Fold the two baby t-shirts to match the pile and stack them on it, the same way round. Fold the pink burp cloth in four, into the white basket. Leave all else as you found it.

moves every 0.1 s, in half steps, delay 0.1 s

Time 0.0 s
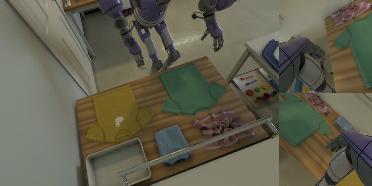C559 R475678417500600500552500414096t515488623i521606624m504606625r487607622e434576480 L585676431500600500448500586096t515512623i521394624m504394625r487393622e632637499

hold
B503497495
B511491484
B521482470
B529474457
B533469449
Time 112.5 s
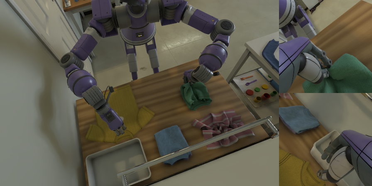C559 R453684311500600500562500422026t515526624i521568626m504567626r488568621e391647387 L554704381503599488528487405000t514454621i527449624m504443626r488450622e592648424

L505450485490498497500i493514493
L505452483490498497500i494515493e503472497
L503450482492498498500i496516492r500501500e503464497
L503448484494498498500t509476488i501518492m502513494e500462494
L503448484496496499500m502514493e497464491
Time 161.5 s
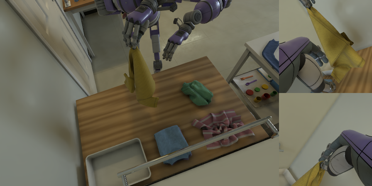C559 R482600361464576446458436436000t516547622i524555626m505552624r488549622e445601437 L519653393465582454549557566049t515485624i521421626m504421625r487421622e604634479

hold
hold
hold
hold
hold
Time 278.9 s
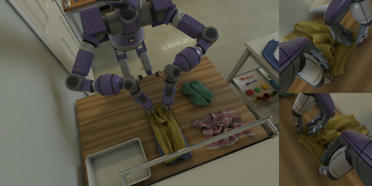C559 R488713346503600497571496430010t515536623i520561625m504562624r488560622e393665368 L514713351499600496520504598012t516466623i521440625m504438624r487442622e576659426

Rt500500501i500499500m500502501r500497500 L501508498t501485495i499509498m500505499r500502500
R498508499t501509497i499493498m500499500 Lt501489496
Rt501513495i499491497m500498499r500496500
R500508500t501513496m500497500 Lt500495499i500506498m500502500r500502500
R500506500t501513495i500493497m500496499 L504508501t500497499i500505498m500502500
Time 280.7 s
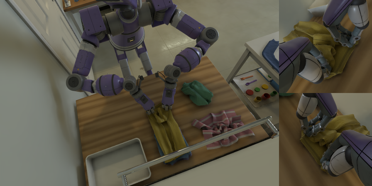C559 R489713346503600497571496430000t514549620i520555624m505554622r488553621e394665367 L513713350499600496520504598000t516454621i521446624m504446624r487449622e576659425

Rt504514493
hold
Rt503515493i498487494m500497499r500499501
hold
L502506501
R498502499i498486494 L502502501
R498494499 L502496499501500498500
R499482498 L502484499499498498500
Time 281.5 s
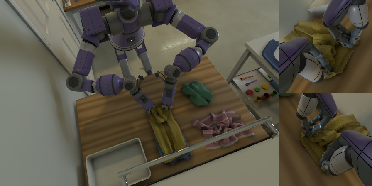C559 R489713346503600498571496430000t514550620i521555625m504553622r488552622e394665367 L513713350499600497520504598000t516453621i521446625m504446624r487449622e576659425

R499472496498502499500 L501474498t502483492
R501462496496502499500t504515493 L501466496496498501500i499515494
R501456496497500497500t504515492m500497499 L501460496496500501500
R500454494495500496500 L501458496494500500500m500505498r500501500
R499466496497500497500t501494504i501496500m500500502r500495500 L501468496496498501500t503484492i497515493m500505498
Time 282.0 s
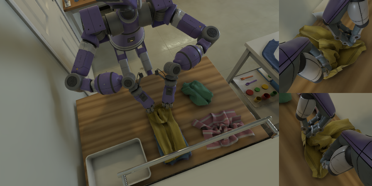C559 R489705345504600496571494430000t514550620i520556625m504553623r488552622e394662366 L514706349499600494519506598000t515451620i523446625m504448623r487449622e577656425

R501482498t501493504m500499502r500499500 L501484498m500505498
Ri501495500m500498502 Lr500501500
Rt501500500i500496499m500500501 Li498516493
R500500500t501502499i500496498m500500499 L500500500
Rt501503499i499496498m500500499
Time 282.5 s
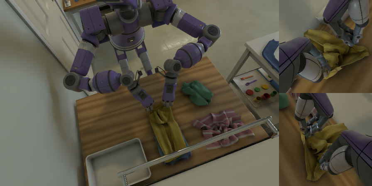C559 R489701344505600494571492430000t515544624i521554626m504552625r488551622e393660366 L514701348499600492518508598000t515452621i520446625m504449623r487451622e577655425

R500500500500502500500t500501500i499497499r500501500
R499500502498504499500t500497501i499500500m500502501r500503500
R501500504497506497500t500491501i500505500m500506501r500507500
R502502507497506497500t501495501i500501500m500502501r500503500
R502502507497508497500t501492500i500506500m500506500r500507500
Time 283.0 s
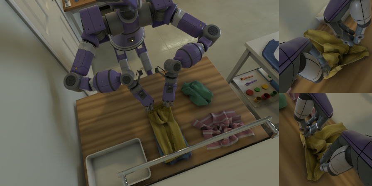C559 R489701345507599492568490427003t515538624i521557626m504557626r488556622e393661366 L514701348499600492518508598000t515452621i520445625m504449623r487451622e577655425

R500504506497510497500t500498500i500501500m500501500r500502500
R500504506495510496500t500493500i500506500m500507500r500507500
R502504507495510496500t500498500i500501500m500501500r500501500
R503504505495510496500t500493500i500506500m500506500r500506500
R503506505494510494500t500499500i500501500m500501500r500501500
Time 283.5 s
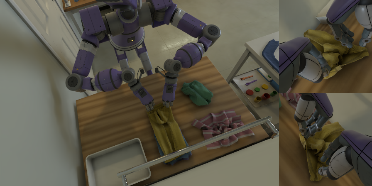C559 R490701346509599488561485422013t515533624i521561626m504561626r488561622e394664367 L514701348499600492518508598000t515452621i520445625m504449623r487451622e577655425

R502508507494510494500t500494500i500506500m500506500r500506500
R502510507491510495500t500499500i500501500m500501500r500501500
R503514505491510495500t500493500i500507500m500506500r500506500
R503516505491508495500t500499500i500501500m500501500r500501500
R501518504495506496500t500494500i500506500m500506500r500506500
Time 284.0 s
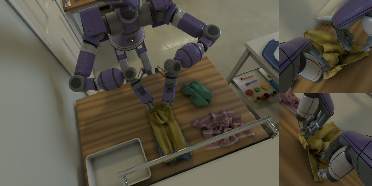C559 R490704347513597480553477418026t515527624i521567626m504567626r488567622e395669369 L514701348499600492518508598000t515452621i520445625m504449623r487451622e577655425

R501516502497506497500t500491500i500508500m500509500r500509500
R502516501
R502514499500502500500
R501514496500502500500
R501512496
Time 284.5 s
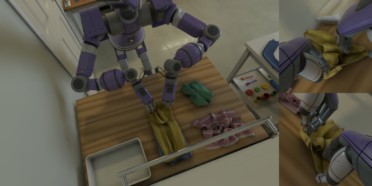C559 R491708347513597478549474417044t515517624i521576626m504576626r488577622e396673371 L514701348499600492518508598000t515452621i520445625m504449623r487451622e577655425

R501508496
R501506498
hold
hold
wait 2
R501504498
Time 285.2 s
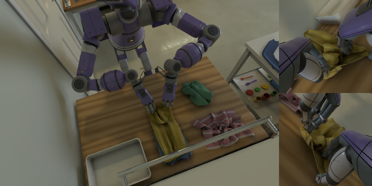C559 R491710347513597478549474417044t515517624i521576626m504577626r488577622e396674371 L514701348499600492518508598000t515452621i520445625m504449623r487451622e577655425

R502506499
R502508499
R501506498
R501506498
R501506498t500502500i500499500m500498500r500498500
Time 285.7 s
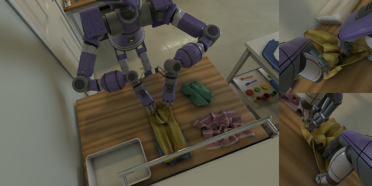C559 R491711347514597478549474417044t515517624i521576626m504577626r488577622e397674371 L514701348499600492518508598000t515452621i520445625m504449623r487451622e577655425

R501508498
Rm500499500r500496500
R501508496t501508499i500495499m500498499r500494500
R501506496t502516497i500491498m500496498
Rt502523495i500487497m500494498r500496500
Rt501518496i500490498m500494499r500497500
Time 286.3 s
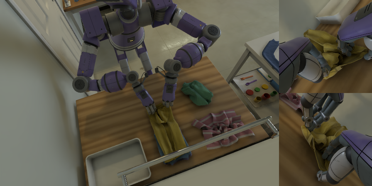C559 R492712346513597478549474417028t516528623i521568624m504572624r488570622e397674371 L514701348499600492518508598000t515452621i520445625m504449623r487451622e577655425

R501502498t501512497i500492499m500494500r500496500
R501504498t500501500i500497500r500495500
R501506498t499495502i500500501r500495500
R501506498t499493503i500502501m500498500r500495500
R501506498t499493503i500502501m500499501
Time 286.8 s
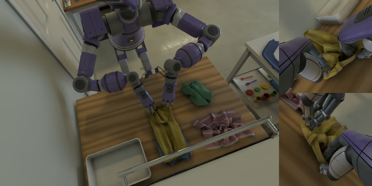C559 R492713346513597478549474417010t516539621i521560624m504566624r488564622e397675372 L514701348499600492518508598000t515452621i520445625m504449623r487451622e577655425

R501506498t499495502i500502501r500497499
R500508500t500495502
Rt500495502r500498500
Rt500494502
Ri500501500r499500500
R501508498t500491502i500503500m500501500r500504500
R501506498t500489502i500506500m500504500r500509500
Rt499488502i500506501r500510500
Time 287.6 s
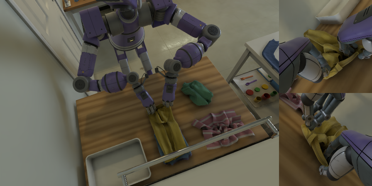C559 R492713345514596477549474417013t516536622i521563625m504565625r487560622e397675372 L514701349499600492518508598000t515452621i520445625m504449623r487451622e577655425

Rt499487502
Rt499486502
Rt499486503i500499500m500499500r500499500
Rt499486503
Rt499491502m500501500r500496500
R499510502t500503500i500494499m500498500r500495500
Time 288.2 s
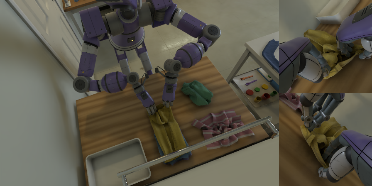C559 R492713345514596477549473417022t515532623i521568625m504568625r487568621e397675372 L514701348499600492518508598000t515452621i520445625m504449623r487451622e577655425

Rt501512497i500489497m500495499
R498508499t502518494i500487496m500493498r500497500
Rt503521492i499487495m500492497r500497500
R501502498t501512496i500493498m500494498r500497500
Rt500505499i500495499m500497500r500497500
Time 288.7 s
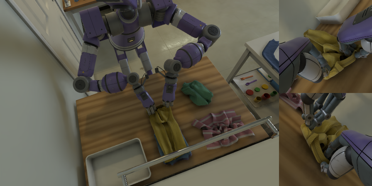C559 R492714345513597478549474417000t516545619i521558623m504562623r487562621e397675372 L514701348499600492518508598000t515452621i520445625m504449623r487451622e577655425

R502504501t500501500i500496500r500497500
Rt500498501i500497500m500500501r500497500
R500506500t499495502i500499500r500497500
Rt499494502
R500506500t499494503i500501501m500501502
Rt499493503i500502501
Rt499492503
hold
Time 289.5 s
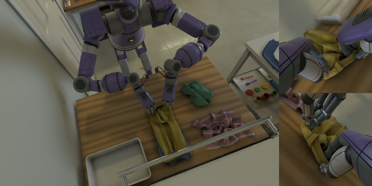C559 R493714345514596477549473417003t516542621i521559625m504560624r487557621e398675372 L514701349499600492518508598000t515452621i520445625m504449623r487451622e577655425

R500508500t499491503i500502501m500502501r500502500
R501508498m500501501r500504500
Rt499490503r500504500
Rt499493502i500499499r500499500
R498508499t500499501i500495499m500499500r500495500
R498506499t500504499i500493498m500498499
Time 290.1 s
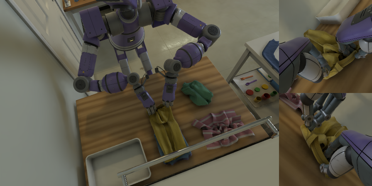C559 R493713344514596477549473417004t516541622i521559625m504560625r487558621e398675372 L514701349499600492518508598000t515452621i520445625m504449623r487451622e577655425

Rt501506498i499493498m500497499
R501506498t501512495i499491497m500495498
R501506498t501513494i499491496r500499500
R501506498
Rt502512495
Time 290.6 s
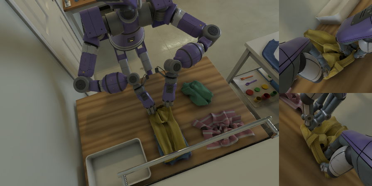C559 R493714344514596477549473417000t516544621i521557624m504558623r487555621e398675372 L514701348499600492518508598000t515452621i520445625m504449623r487451622e577655425

R500506500t502511496i500491497
hold
Rt502518492i499486495m501495499
R500508500t503520490i499484494m501494498r500499500
R501508498t503522489i499483493m501493498
Rt504522488i499482492m500493498
R500506500i499482492m500493498
Rt504522488r500499501
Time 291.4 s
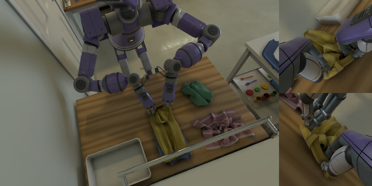C559 R493714344514596477549473417000t515546621i520557625m504557623r487553621e398675372 L514701349499600492518508598000t515452621i520445625m504449623r487451622e577655425

hold
hold
Rm500493497
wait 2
R500502500
R500496500 L501498498
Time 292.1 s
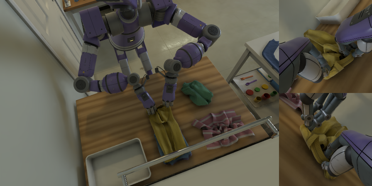C559 R493713344513596477549473417000t514547621i522556625m503556623r487552622e398675372 L514701349499600492518508598000t515452621i520445625m504449623r487451622e577655425

R499486498502500501500 L501496498
R499474498502498501500 L501494498
R499466496 L501492498498500501500
R499464496 L501492498
R502462494500498500500 L501490498498500501500
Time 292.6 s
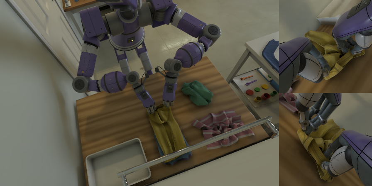C559 R493708343513597478550475417000t514548621i522556625m503556623r487552622e398673370 L514700348499600491518509598000t515452621i520445625m504449623r487451622e577654425

R500462492500496500500 L501488496498500501500
R500462492e498476487 L501486496496500501500
R500462492498496499500e497476489 L502484494494500500500
R501462490e497478489 L502482494494500500500
R501464490499498498500 L502480492496500501500
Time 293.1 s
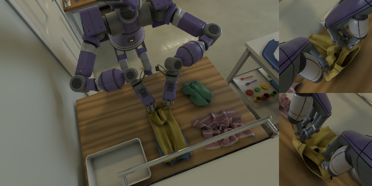C559 R493698341514596478553474419000t514548621i522556625m503556623r487552622e398668367 L514696347498599487518513597000t515452621i520445625m504449623r487451622e578653425

R503464489499498498500 L503476490495500503500
R504464487499496498500 L504472487493500502500
R503462482 L505470485491500502500
R503464482496498499500 L505466483491500502500
R504466480496498499500 L506466481493500502500
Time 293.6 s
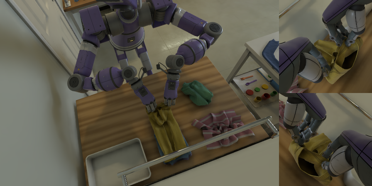C559 R494688337516596477554472420000t514548621i522556625m503556623r487552622e398663365 L515689343496598481518519596000t515452621i520445625m504449623r487451622e579652425

R504468478497498497500 L506468479493500502500
R505472476497498497500 L506470479493500502500
R505474476497498497500 L507474477491498502500
R507476477497498497500e502482492 L507478477492498500500
R506480475496500499500 L508482475492500500500e498490493
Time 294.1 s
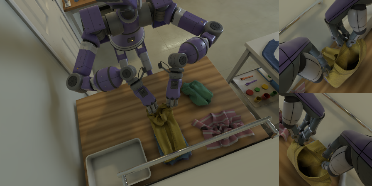C559 R496680331519595474555468423000t514548621i522555625m503556623r487552622e399659363 L517680337495596474517527595000t515452621i520445625m504449624r487451622e578649424

R506484473496500499500 L508482475493500502500
R507482471495498496500 L508484473493500502500
R507484469495498496500 L509486469493500502500
R508486467495500496500 L509488469491498502500
R509486463495500496500 L508488467491498502500
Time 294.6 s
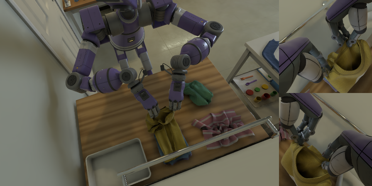C559 R497676324521593471555464424000t514548621i522555625m503556623r487552622e400657362 L519676330494595468517532593000t515452621i520445625m504449624r487451622e578648423

R509488463495500496500 L510490467493498502500
R509490465495498496500 L510490467494500500500
R507494471495498496500 L509494471494500500500
R505496476497500497500 L504496478
R505498485 L504500487496498501500
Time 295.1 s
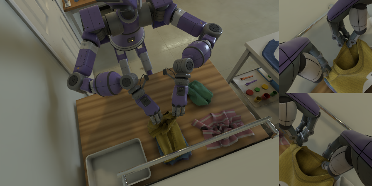C559 R500673314524591467554459426000t514548621i522555625m503556623r487552622e402656361 L521674321494593463516538591000t515452621i520445625m504449624r487451622e576649420

R502498492 L502498492
R501500498498500499500
L500500500
hold
R500500500
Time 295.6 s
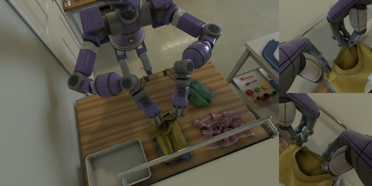C559 R500673313525591466554458427000t514548621i522555625m503556623r487552622e403657361 L522674320494592461515539591000t515452621i520445625m504449624r487451622e575649419

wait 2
R501500498 L501500498
R502500494 L502500494
R503500489499500498500 L503500489498500501500
R506502481497502497500 L505502483496500501500
R508504475497502497500 L507504477496498501500
R509504469495502496500e509498497 L509506471494498500500e492500491
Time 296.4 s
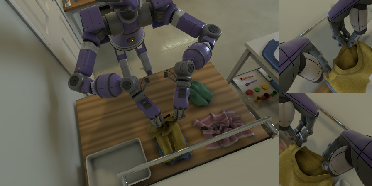C559 R501673310525590465553457427000t514548621i522555625m503556623r487552622e404657361 L523674317493591459515541590000t515452621i520445625m504449624r487451622e574650418

R509506465493502496500 L510508467493498502500
R510508466493502496500 L510510467493500502500
R510512466495500496500 L510510467493498502500
R510512467495500496500 L511512470492498500500
R508512467495502496500 L509514469492498500500
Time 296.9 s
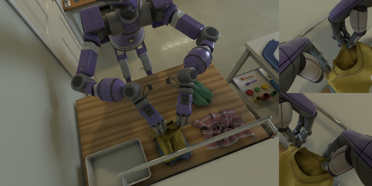C559 R504675301528588461551452429000t514548621i522555625m503556623r487552622e408658361 L525676308493589454513546588000t515452621i520445625m504449624r487451622e571652415

R509512471495502496500 L509514471494498500500
R509514471495502496500 L509514471496498501500
R509516471495502496500 L508516473496500501500
R508516473 L508516473494498500500
R506520475497502497500 L508520475494498500500
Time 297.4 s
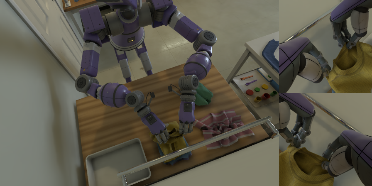C559 R507679293530585457548447430000t514548621i522555625m503556623r487552622e412661361 L528680301493586450512551585000t515452621i520445625m504449624r487451622e568655412

R506524475495502496500 L507522477496498501500
R507528477495502496500 L507526477496498501500
R507528477 L507528477496498501500
R506530479496502499500 L506528479496498501500
R506532479496502499500 L506530479496500501500
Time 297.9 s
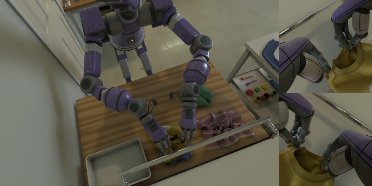C559 R509685287531583454546444431000t514548621i522555625m503556623r487552622e416664362 L530686295493584446510554584000t515452621i520445625m504449624r487451622e564658410

R506532479 L506528479
R507528477e518500501 L506528481m501505498
R506526481 L507524485
R505522485 L504522487
R503518490 L503516489
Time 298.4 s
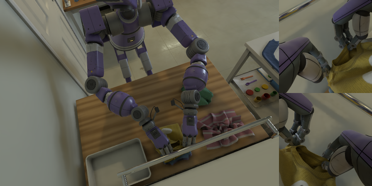C559 R510693281531582452545443431000t514548621i522555625m503556623r487552622e422666362 L531693290493583445510556583000t515452621i520445625m505449624r487451622e559661407

R502512492 L502510492
hold
L500502500
hold
hold
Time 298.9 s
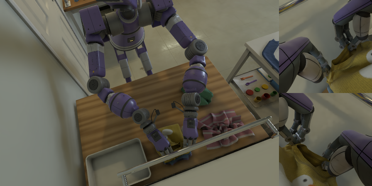C559 R511696279531582452545443431000t514548621i522555625m503556623r487552622e424667363 L532696288493583445510556583000t515452621i520445625m505449624r487451622e557661406

R499502496 L503502497
R500504494 L504504495500498500500
R500504492 L504504493
R502504492 L504504493
R500504492 L504504495498500499500
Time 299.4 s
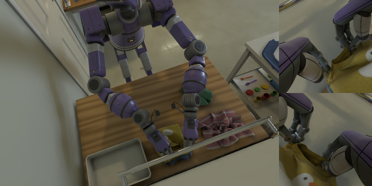C559 R511696278531582452545443431000t514548620i522555625m503556623r487552622e425667363 L532697287494583445509556583000t515452621i520445625m505449624r487451622e556661405

R500504494498500499500 L504504495
R500504494 L504504495
R500506494 L504502493
hold
hold
